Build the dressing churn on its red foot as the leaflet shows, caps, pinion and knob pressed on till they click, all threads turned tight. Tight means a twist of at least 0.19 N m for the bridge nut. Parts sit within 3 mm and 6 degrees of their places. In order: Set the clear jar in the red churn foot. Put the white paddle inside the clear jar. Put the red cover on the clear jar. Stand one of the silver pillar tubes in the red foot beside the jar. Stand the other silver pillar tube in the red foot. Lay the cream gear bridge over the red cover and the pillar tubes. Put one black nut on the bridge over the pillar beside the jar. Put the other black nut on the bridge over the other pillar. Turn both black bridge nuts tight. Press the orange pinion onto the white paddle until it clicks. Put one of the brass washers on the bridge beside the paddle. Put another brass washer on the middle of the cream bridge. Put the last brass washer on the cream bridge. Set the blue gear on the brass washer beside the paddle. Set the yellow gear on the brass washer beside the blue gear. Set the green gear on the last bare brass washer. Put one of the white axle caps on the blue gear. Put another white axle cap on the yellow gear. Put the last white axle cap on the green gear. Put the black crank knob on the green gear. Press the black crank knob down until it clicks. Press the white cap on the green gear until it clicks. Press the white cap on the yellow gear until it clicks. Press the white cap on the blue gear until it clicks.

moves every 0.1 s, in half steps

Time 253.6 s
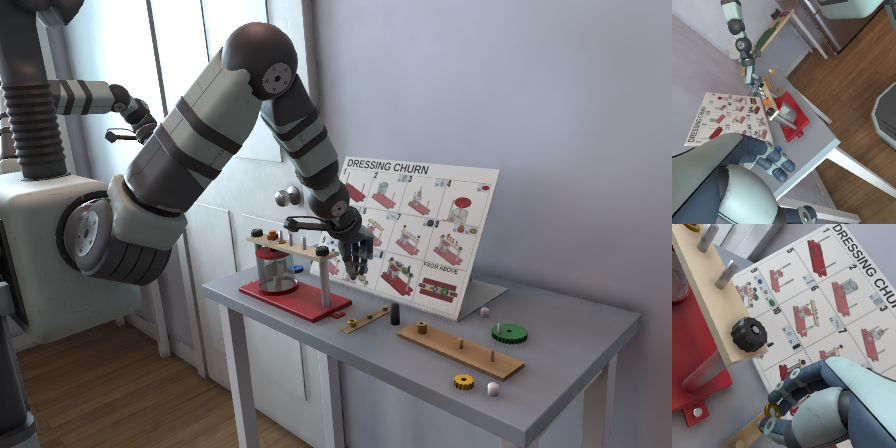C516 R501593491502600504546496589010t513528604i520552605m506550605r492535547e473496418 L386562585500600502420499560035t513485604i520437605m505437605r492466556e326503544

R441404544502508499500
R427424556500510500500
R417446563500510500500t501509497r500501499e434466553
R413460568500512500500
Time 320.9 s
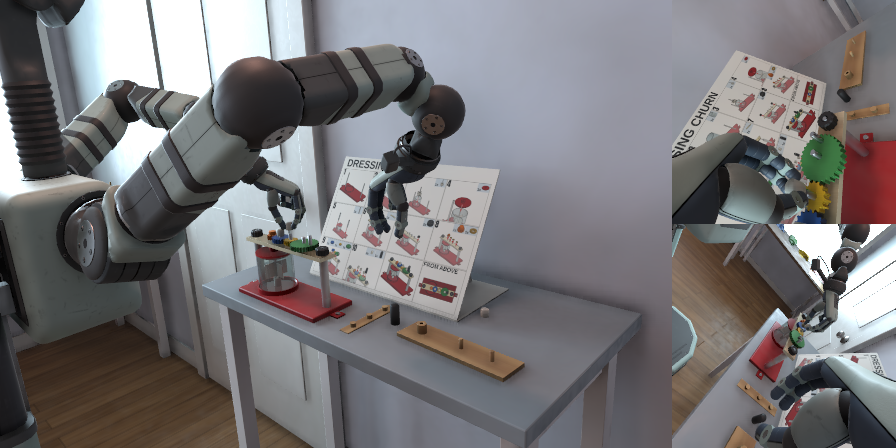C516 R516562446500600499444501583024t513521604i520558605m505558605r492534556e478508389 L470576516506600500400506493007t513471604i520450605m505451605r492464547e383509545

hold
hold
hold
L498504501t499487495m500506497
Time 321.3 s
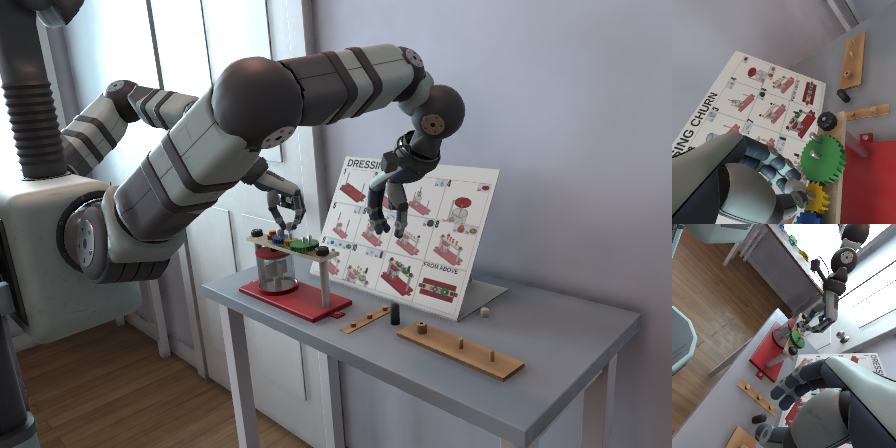C516 R516562446500600500444501583024t513521604i520558605m505558605r492534556e478508388 L470576515506600500400506493007t513471604i520450605m505451605r492464547e383509545

L498508501
L497508499
L496506501
L496506501
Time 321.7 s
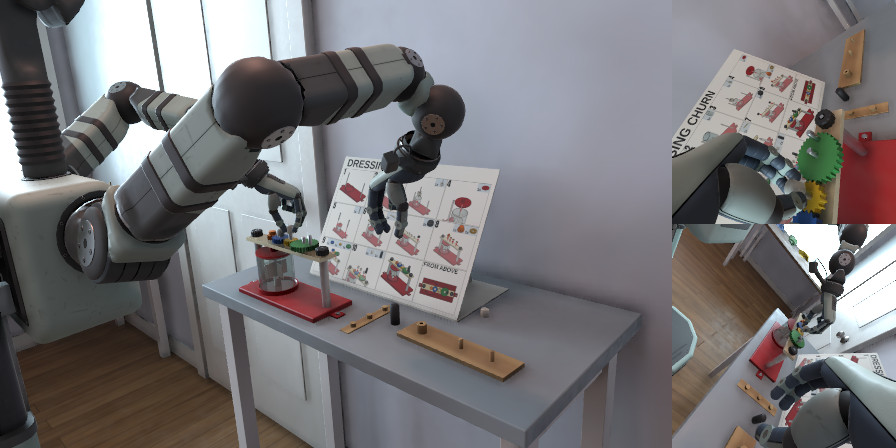C516 R516562446500600500444501583024t513521604i520558605m505558605r492534556e478508388 L470578515506600500400506493007t512470604i520450605m505451605r492464547e384510546

L496506501
L497506499
L497504499
L497504499
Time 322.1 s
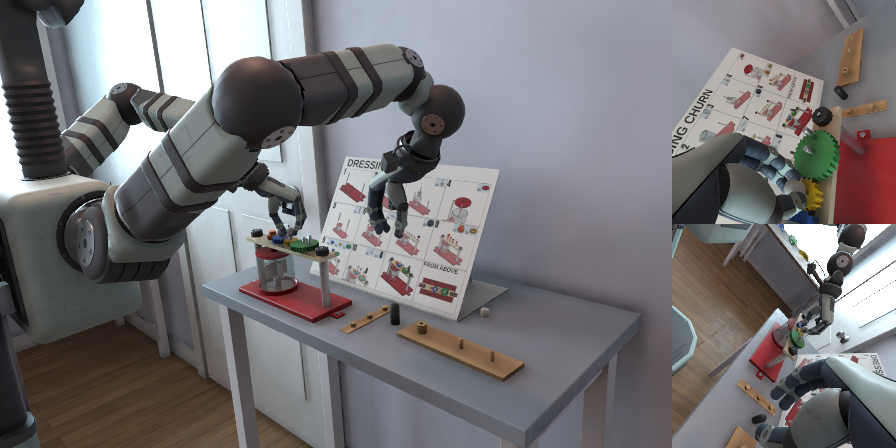C516 R516562446500600500444501583024t513521604i520558605m505558605r492534556e478508388 L470580516506600500400506493007t512471604i520451605m505451605r492464547e384511546

L497506499
L497506499
L497506499t502487496m500507497
L497506499
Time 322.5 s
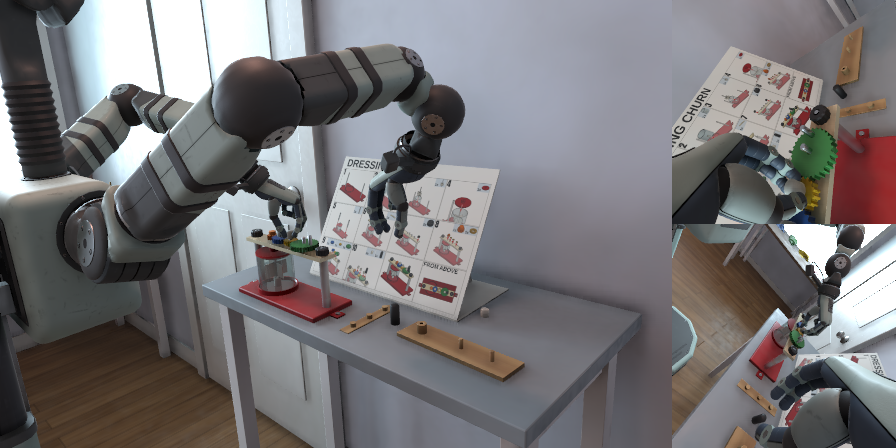C516 R516562446500600500444501583024t513521604i520558605m505558605r492534556e478508388 L470581515506600500400506493007t512471604i520451605m505451605r492464547e385512546

hold
L497498499
hold
hold
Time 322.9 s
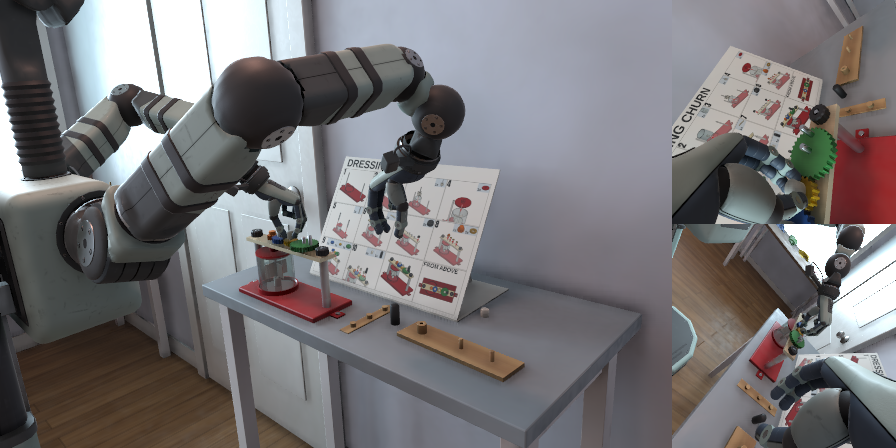C516 R516562446500600500444501583024t513521604i520558605m505558605r492534556e478508388 L470581516506600500400506493007t512471604i520451605m505451605r492464547e385512546

hold
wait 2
R511502509500512500500t500498500i500501500m500502500 Lt501488496i499505498m500506497
R527508523500526500500 L497498499t500495498i500502499m500502499
R542516534503538501500i500501500 Lt500501500i500499500m499500500
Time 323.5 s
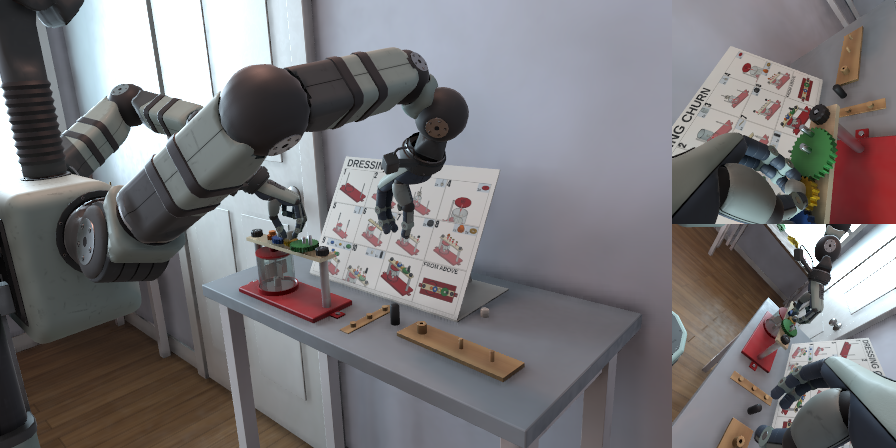C516 R520563450500600499455501590027t513519604i520559605m505559605r492534556e479510389 L470581515506600500400506493008t512472604i520450605m505451605r492464547e385512546

R552520542503548501500 Lm500499500
R559520545503554501500 L497496499t500501500i500499500
R561520548503556498500 L496492501i500499500m500499500
R559522549503556498500 L496478501t500502500i500497500m500497500
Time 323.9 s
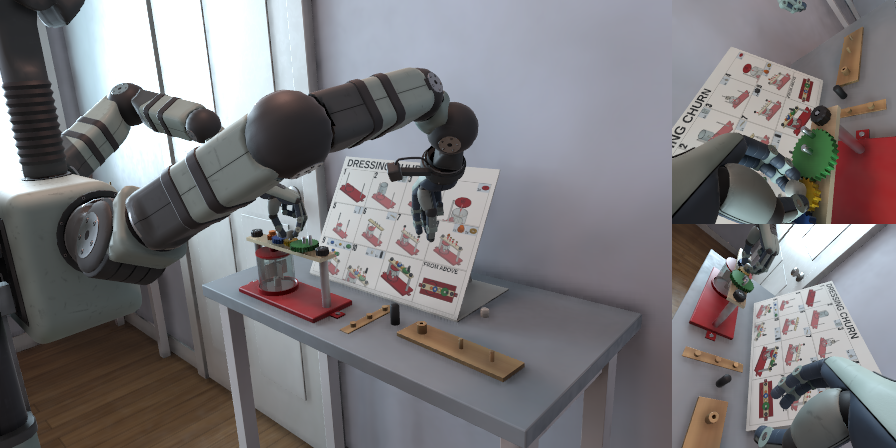C516 R533569460500600501494499600028t513519604i520559605m505560605r492534556e484517390 L470580515506600500400506494012t512473604i520449605m505449605r492464547e385511546

R561522548503556498500 L492464503t500506500i500494500m500493500r500501502
R562520550503556498500 L482454512502504499500i500494500m500492500r500501504
R562520550503558498500 L468454524500508500500m500495500r500501504
R560522551503558498500 L443464545500512500500r500501505
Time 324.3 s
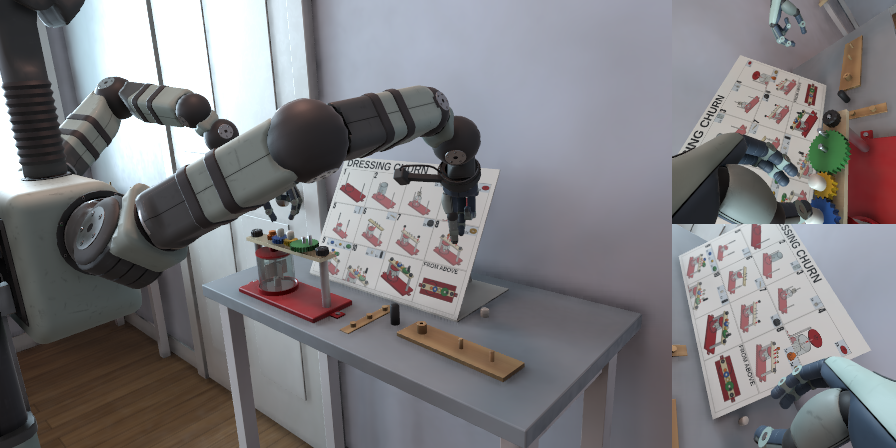C516 R547574470501600503536497593028t513519604i520559605m505560605r492534556e488520397 L465571519506600500400506498024t512479604i520443605m505442605r492465551e378508547

R560524551503556498500 L421480562500518500500t501501500r500501504
R557536549502552496500 L409488570499520503500r500501504e399526550
R550552543501546497500 L409490573499522503500r500500502
R536568529502534499500 L411492571499522503500
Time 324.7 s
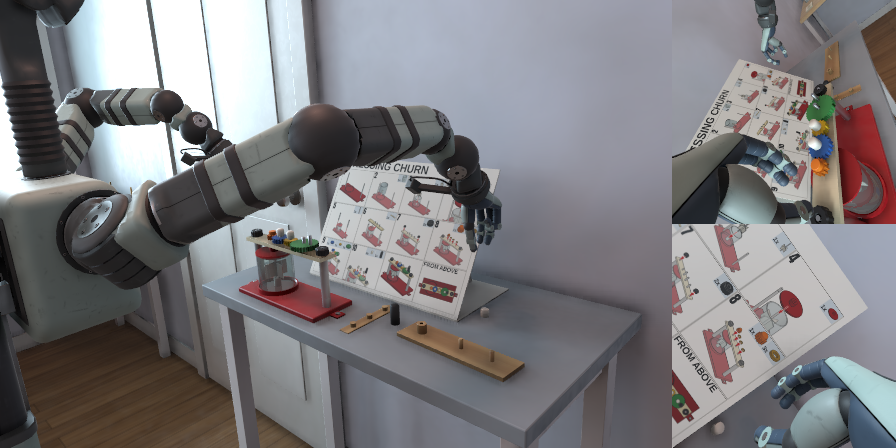C516 R559584481503600503567496574028t513519604i520559605m505560605r492534556e492522410 L446568535506600500401506513025t513479604i520442605m505442605r492466555e356512556

R520574516502520499500e517540529 L409490570499522503500
R509558506501510497500e513536516 L410488567501522502500
R503538501 L411488569501520502500
R497518499 L409490573502520503500
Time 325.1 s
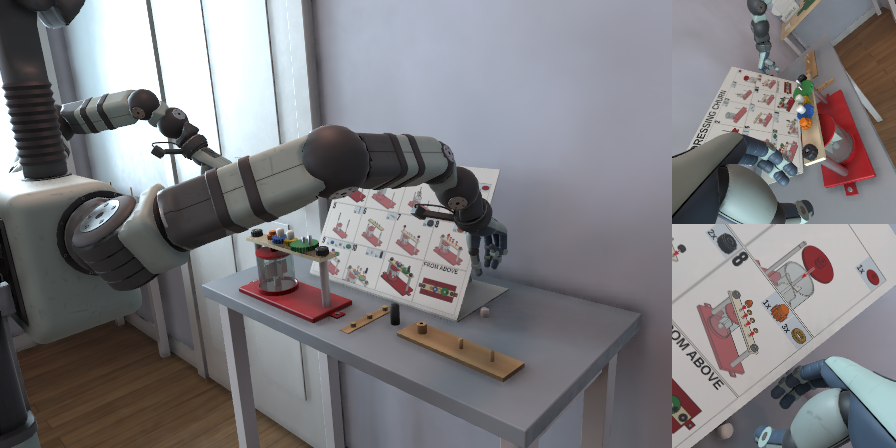C516 R562595482504600503572495569028t513519604i520559605m505560605r492534556e495529414 L427566550504600500404504528025t513480604i520442605m505442605r492466555e335519559

L409490573502522503500
L411490571501522502500
L412490570501522502500
L412490570502522503500
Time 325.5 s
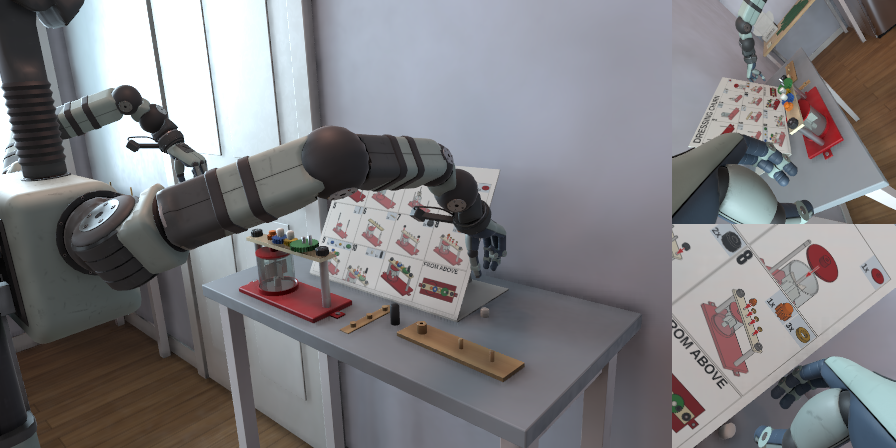C516 R561596482504600503572495569028t513519604i520559605m505560605r492534556e495529414 L407565566503600500410503543025t513480604i520442605m505442605r492466555e323524557

L411490569502520503500
L414490566501520502500
R499498498 L421490565501520502500e516454484
L434492553502516503500e524444482
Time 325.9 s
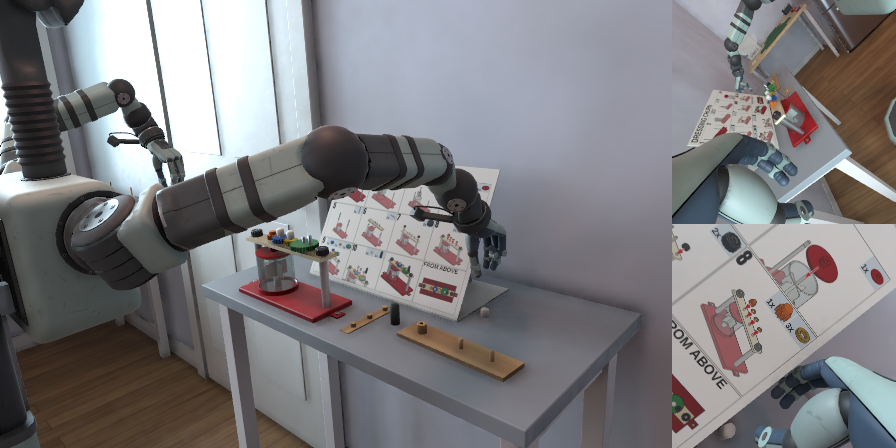C516 R561595482504600503572495569028t513519604i520559605m505560605r492534556e495529414 L389563580502600500417502556025t513480604i520442605m505442605r492466555e321520554

L452492539504510502500e526450485
L474494519504506502500
L492496506
hold
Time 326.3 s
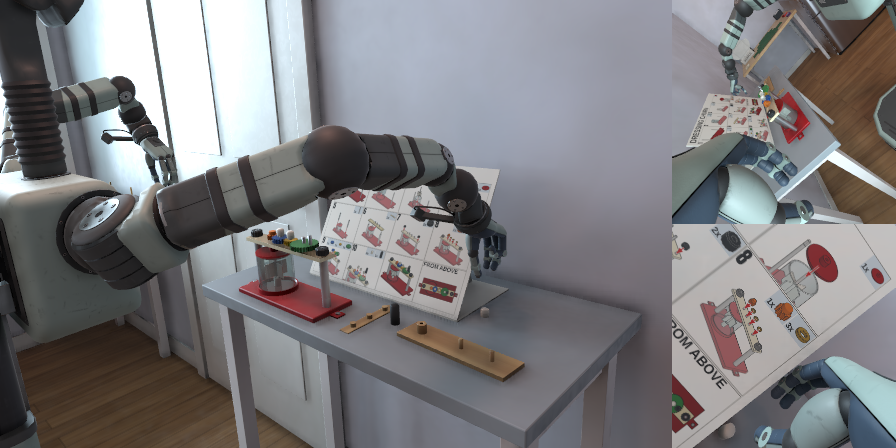C516 R561595482504600503572495570028t513519604i520559605m505560605r492534556e495529414 L384562584501600501420500559025t513480604i520442605m505442605r492466555e324513552

hold
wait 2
R499498496 L499500496
hold
hold
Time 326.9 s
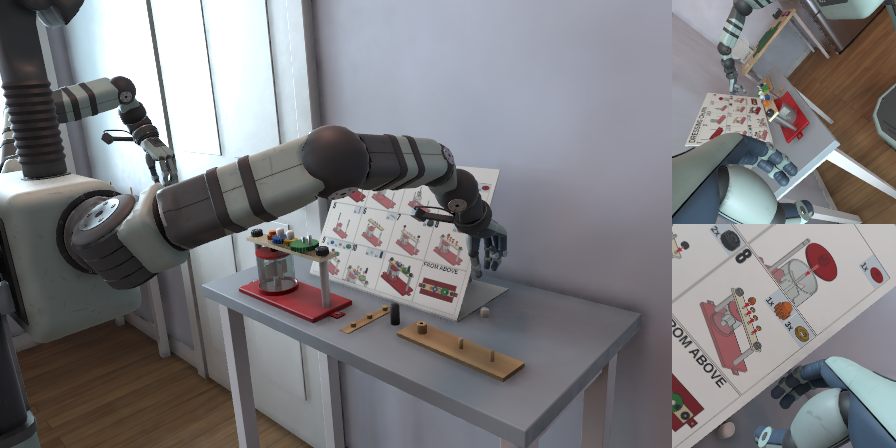C516 R561595482504600503572495569028t513519604i520559605m505560605r492534556e495529414 L384562584501600501420500559025t513480604i520442605m505442605r492466555e324514552

hold
R499510498
R499522498
R501534497
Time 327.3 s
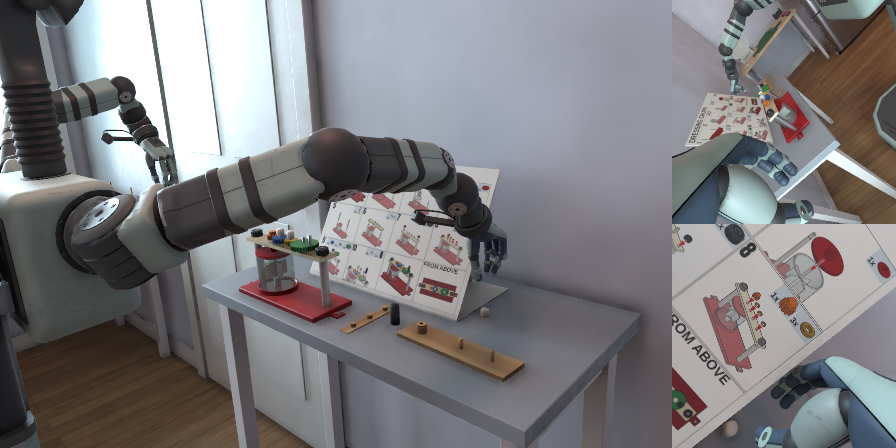C516 R562598482504600503572495570028t513519604i520559605m505560605r492534556e496530414 L384562584501600501420500559025t513480604i520442605m505442605r492466555e324514552

R502542499
R500546500
R497548499
R497546499
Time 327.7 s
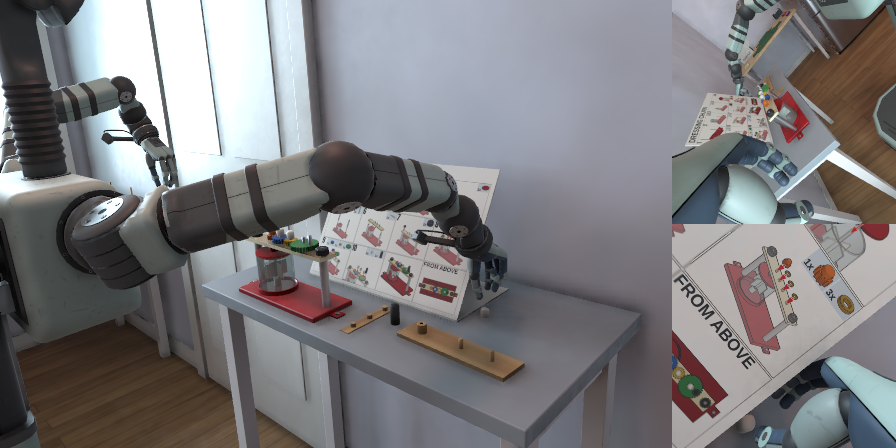C516 R562608482504600503572496570028t513519604i520559605m505560605r492534556e497535416 L384562584501600501420500559025t513480604i520442605m505442605r492466555e324514552

R499542498t500501500i500498500m500499500
R499534498t500504500i500496500m500496500
R499526498
R499516498t500501500i500499500m501500500
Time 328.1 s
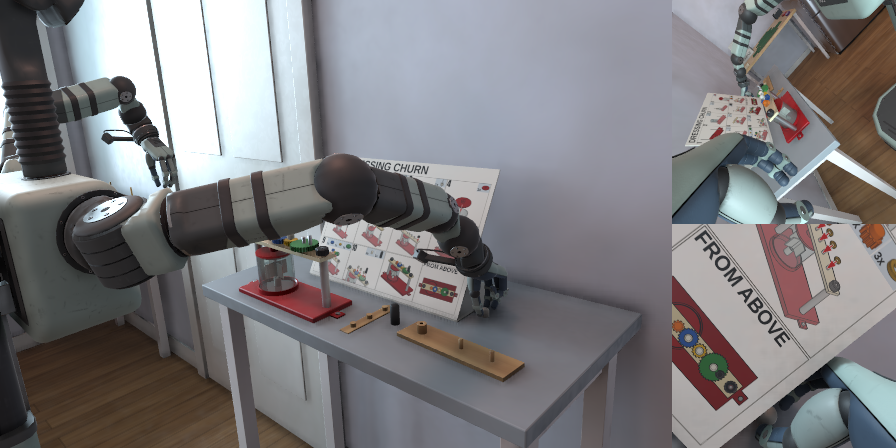C516 R562615482504600503572495570023t513521604i520557605m505558605r492534556e498539417 L384562584501600501420500559025t513480604i520442605m505442605r492466555e324514552

Rt500506499i500497499m500498499r500500499
R499500498t500501500i500499500m500499500r499500500
Rt500502500i500498500
Rt500498501i500500501m500501501
Rt500502500i500497500m500497500
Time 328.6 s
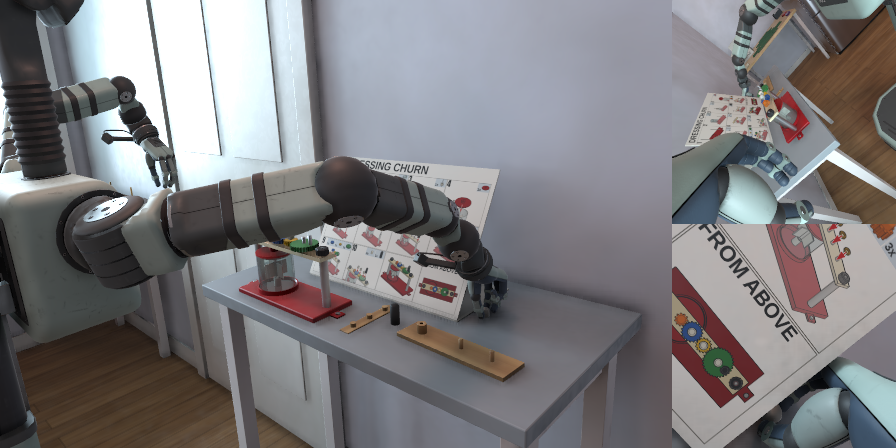C516 R562617482504600503572495569018t513524604i520554605m505556605r491534555e498539417 L384562584501600501420500559025t513480604i520442605m505442605r492466555e324514552

Rt500503500i500495500m500496500r501500500
Rt500504500i500494500m500495500
Rt500504500i500495500m500496500
Rt500499500i500499499m500496500
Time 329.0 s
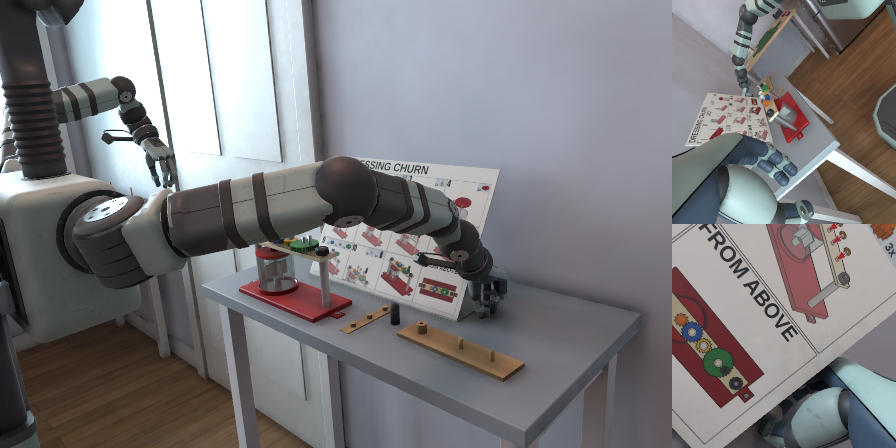C516 R562617482504600503572495570011t512526604i520550606m505551605r492534555e498539417 L384562584501600501420500559025t513480604i520442605m505442605r492466555e324514552

Ri500500499m500495500
Rm500495500
Rt501505499i499498500m500500499
Rt501510498i499496499m500499499r500500498
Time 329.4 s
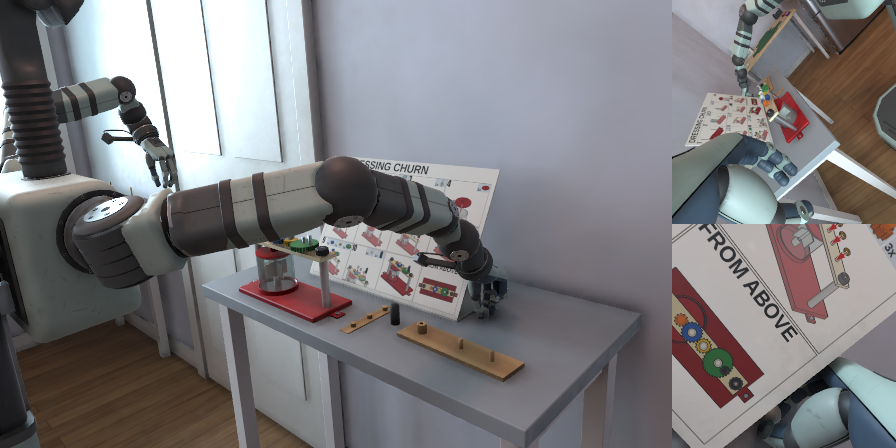C516 R562617482504600503572495570011t513525604i520550605m505548605r492534555e498539417 L384562584501600501420500559025t513480604i520442605m505442605r492466555e324514552

Rt500509498m500500499
Rt500508498i499496499m500498499r500500497
Rt501508497i499495498m500496498
Rt501509497i499494498r500500498
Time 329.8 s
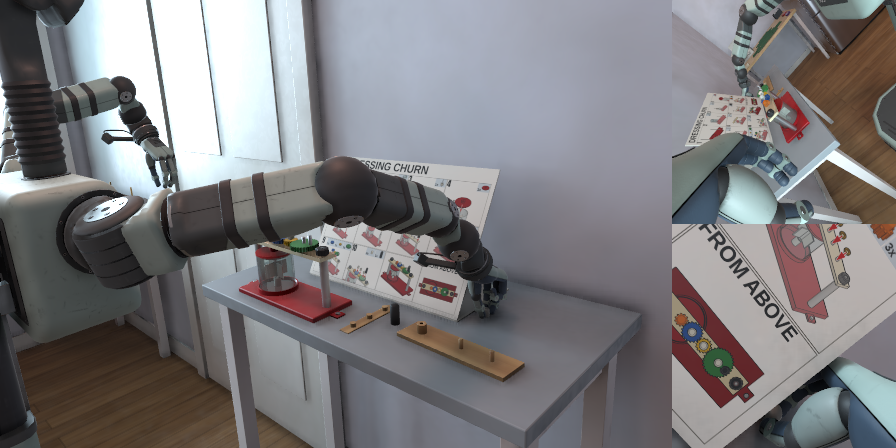C516 R562617482504600503572495570009t512527604i520549605m505549605r492534553e498539417 L384562584501600501420500559025t513480604i520442605m505442605r492466555e324514552

Rr500500498
Rt501509498r500500498
R496496498r500500498
R496482498
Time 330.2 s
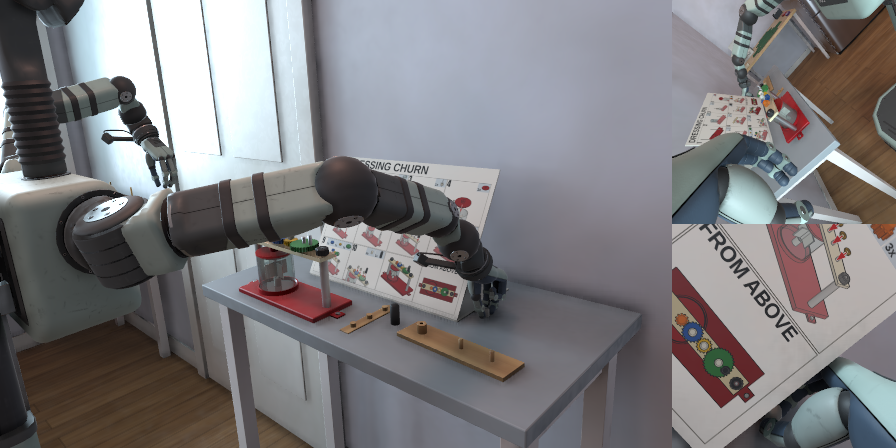C516 R562617482504600503572495570009t512527604i520549605m506549605r492534550e498539417 L384562584501600501420500559025t513480604i520442605m505442605r492466555e324514552

R496462498r500500498
R496438498
R494418499
R493396500r500501499e488458493
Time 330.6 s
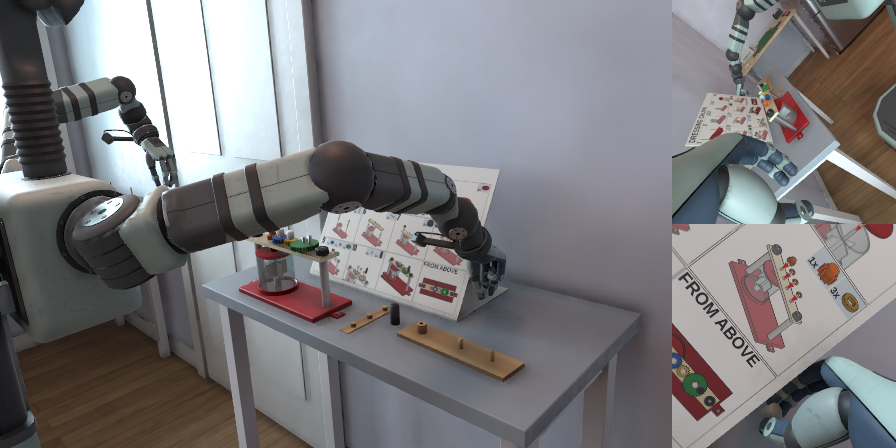C516 R561605482504600503572495569009t512527604i520549605m506549605r492534548e496533415 L384562584501600501420500559025t513480604i520442605m505442605r492466555e324514552

R491382501
R487380502
R479390504
R451424513r499501499
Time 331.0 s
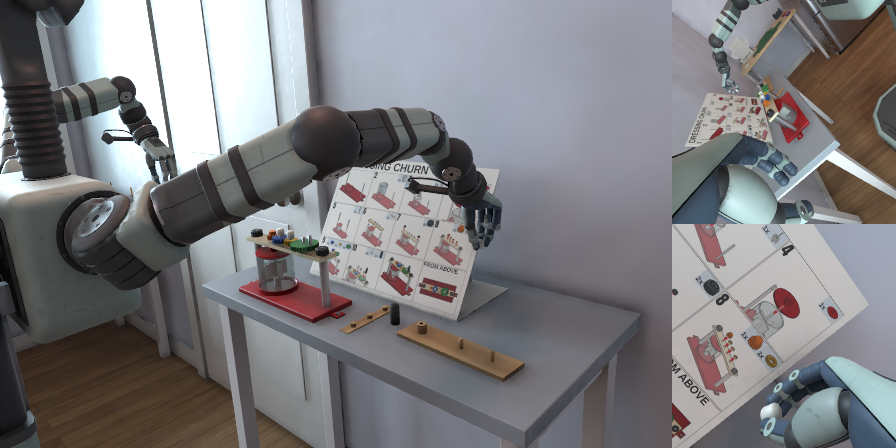C516 R559580483504600503572495570009t512527604i520549605m506549605r492535548e492522413 L384562584501600501420500559025t513480604i520442605m505442605r492466555e324514552

R422456523
R397476530
R385486536501500502500t502510497i499494498e489482488
R380490539e490482499
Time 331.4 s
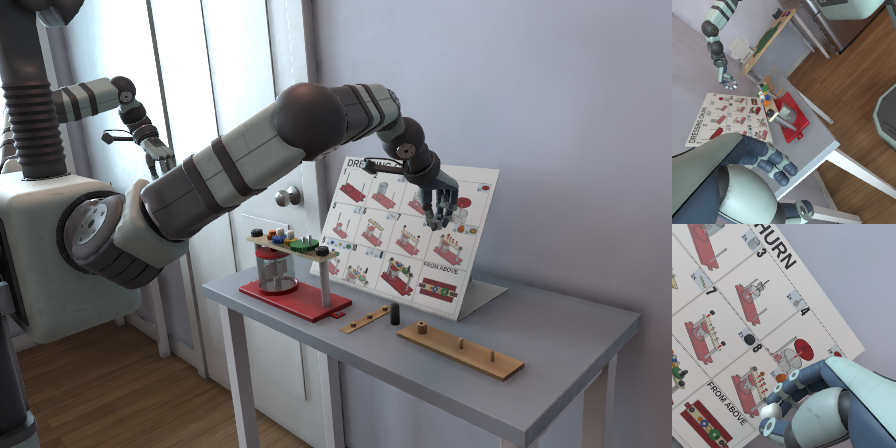C516 R538573489504600503572495569009t512527604i520549605m506549605r491536547e489516409 L384562584501600501420500559025t513480604i520442605m505442605r492466555e324514552

R378490538t502511497m499496498e488476511
R378490538t502512496i498493498m499495498e484470523
R380490539t502513496e483466535
R381490538i498491497m500495498e478464546
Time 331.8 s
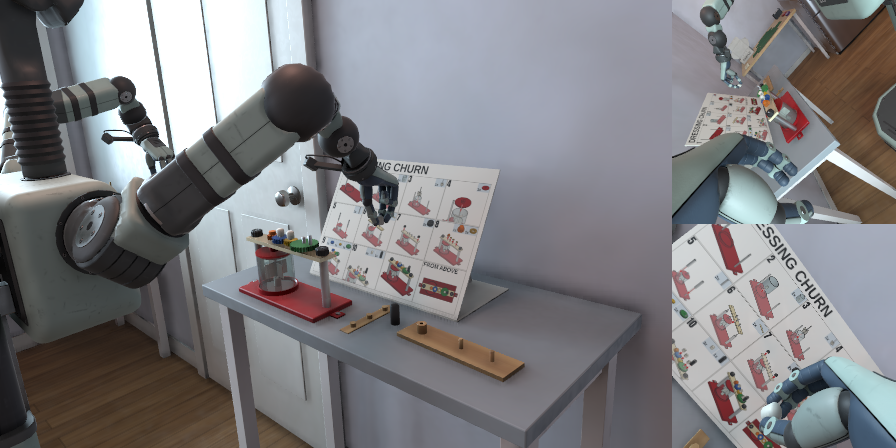C516 R512571498504600503572495569008t513528604i520550606m505548604r491536547e485509413 L384562584501600501420500559025t513480604i520442605m505442605r492466555e324513552

R380490536t501513496e473462554
R380490536
R386492535
R408508528
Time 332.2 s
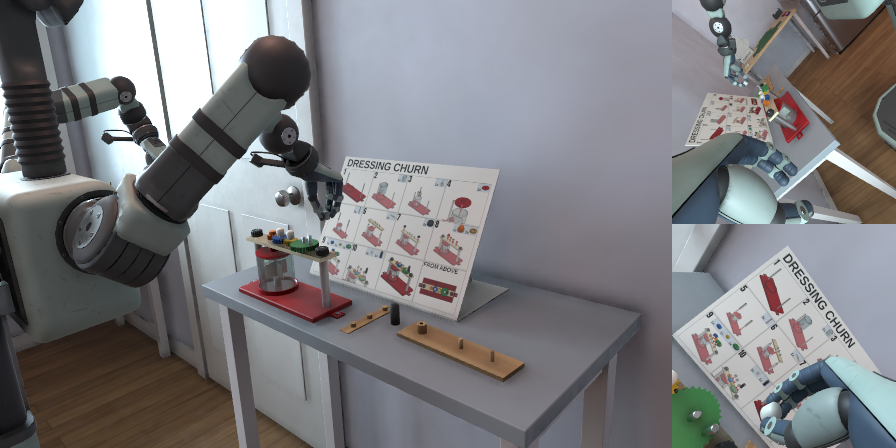C516 R486569506504600503572495570008t512528604i520549606m505548604r491536547e478500425 L384562584501600501420500559025t513480604i520442605m505442605r492466555e324513552

R436524519
R468532509
R487532502t502510497i499492497m500497499
R498520497t502508497m500498499
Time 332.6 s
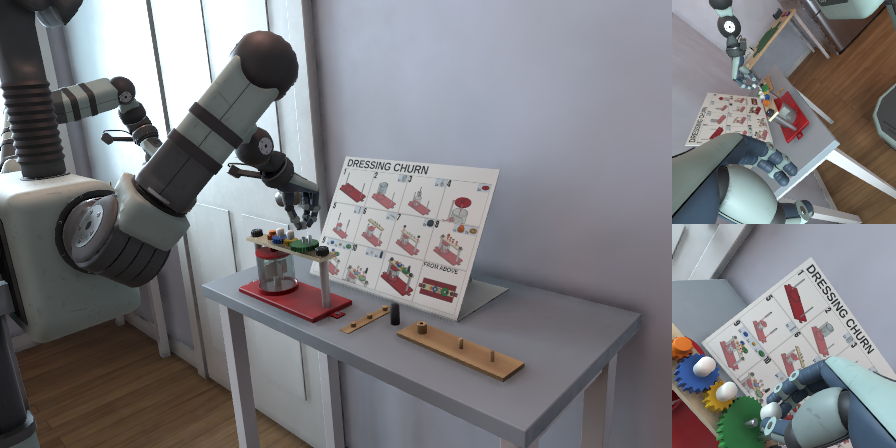C516 R477575509503600503572495569008t512528604i520549606m505548604r491536547e475499433 L384563584501600501420500559025t513480604i520442605m505442605r492466555e324514552

R499506496
hold
Rt502509498i498494498
hold
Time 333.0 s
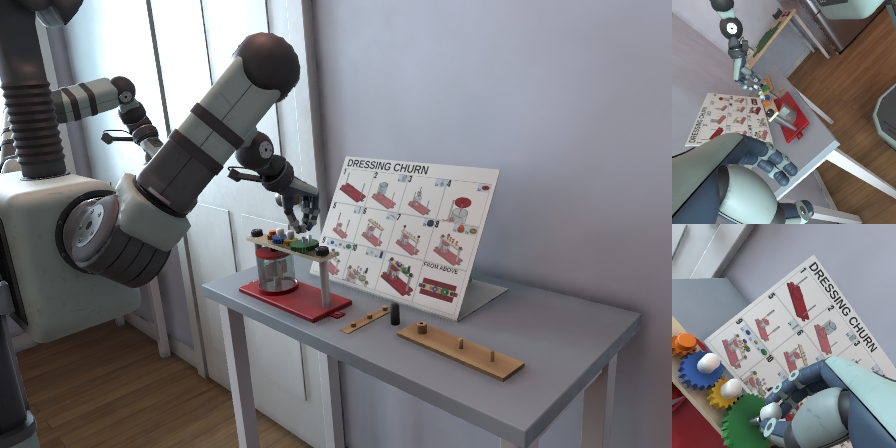C516 R477576509503600503572496569008t512527604i520549605m505548604r491536547e475500433 L384562584501600501420500559025t513480604i520442605m505442605r492466555e324514552

R499500496
R500504493 L501498497
R501506494
R499508496
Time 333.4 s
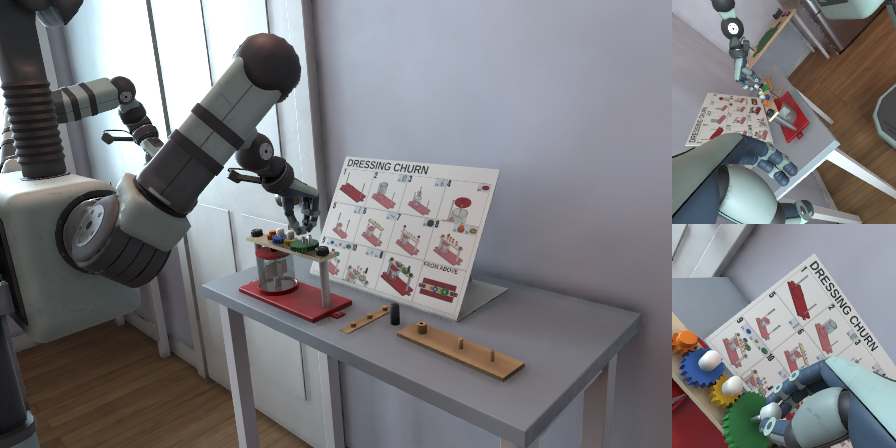C516 R477577508503600503572495569008t512528604i520549605m505548604r491536547e476500433 L384562584501600501420500559025t513480604i520442605m505442605r492466555e324513552

R501508497
R501508497
R501506497
R498506497
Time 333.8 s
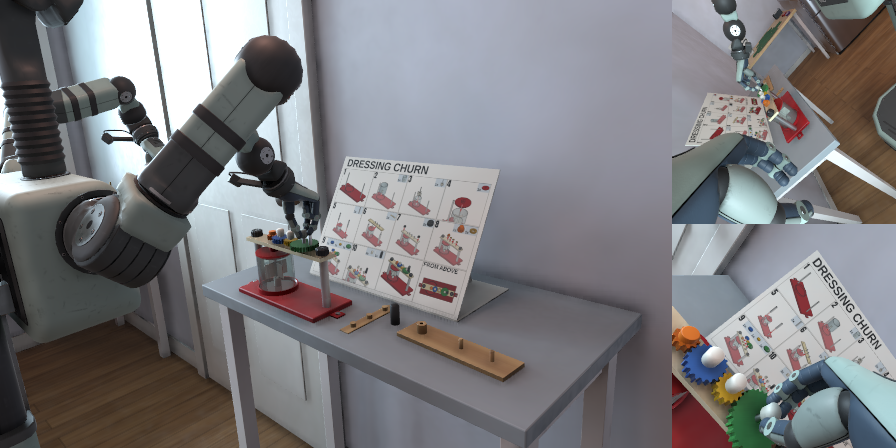C516 R477579508503600503572496569008t512528604i520549605m505548604r491536547e476500433 L384563584501600501420500559025t513480604i520442605m505442605r492466555e324513552

R498506497
R501508497
R501510497
R501508497
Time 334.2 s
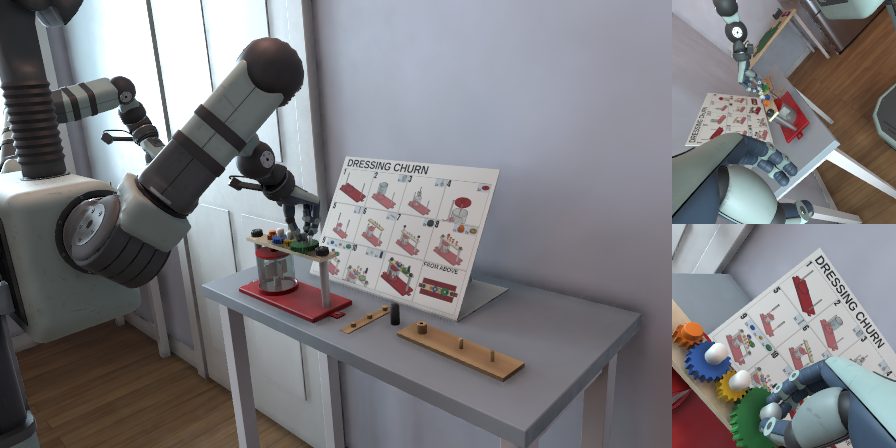C516 R477581508503600503572496569008t512527604i520549605m505548604r491536547e477501434 L384562584501600501420500559025t513480604i520442605m505442605r492466555e324513552

R499504498i499492497m500499500
R499502498
hold
Rt502512496i498492497m500497499
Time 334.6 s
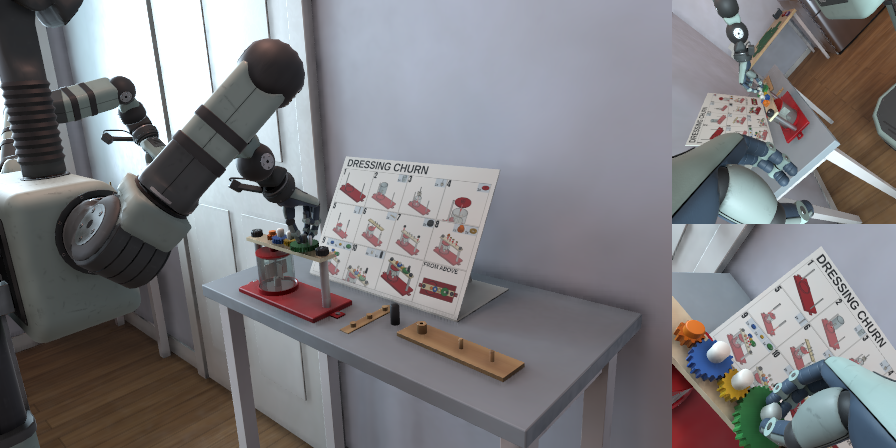C516 R477582508503600503572495569008t512527604i520548605m505548605r491536547e477501435 L384562584501600501420500559025t513480604i520442605m505442605r492466555e324513552

R501500497t502514496i498491497m500496499
hold
Rt503513496
hold
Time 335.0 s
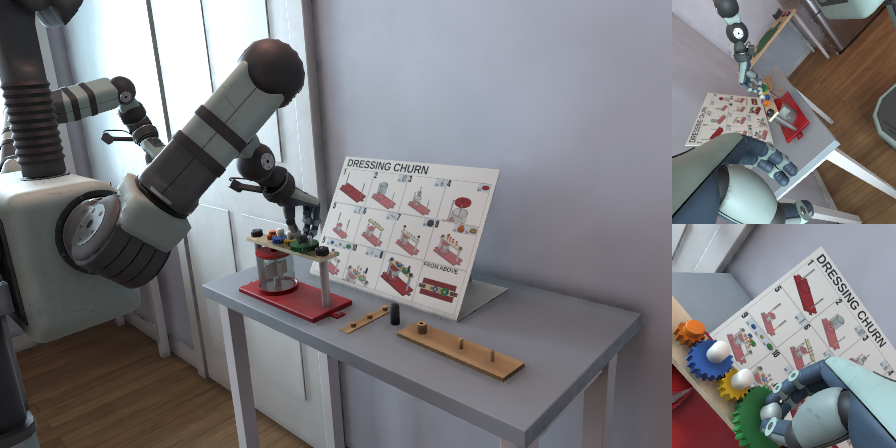C516 R477582508503600503572496569007t511528604i521548605m505547605r491536547e477501435 L384562584501600501420500559025t513480604i520442605m505442605r492466555e324513552

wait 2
R499498498t502508498i498494498m500498499
Rt500501500i500499500m500499500
Rt500499500i500501500m500501500
hold
R501496497t500500499i500501500m500501500
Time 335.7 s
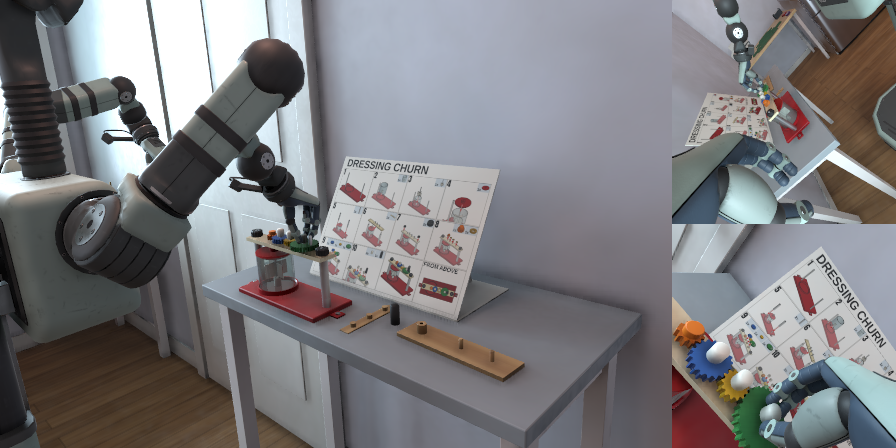C516 R477581508503600503572496569011t511526605i521550606m505549605r491536547e477501435 L384562584501600501420500559025t513480604i520442605m505442605r492466555e324513552

R501492497t501500500i500501500m500501500
R499478496t501496500i500505500m500505500
R503464493t501499500i500503500m500504500r500499502
R519464482t501496500i500505500m500506500r500499503
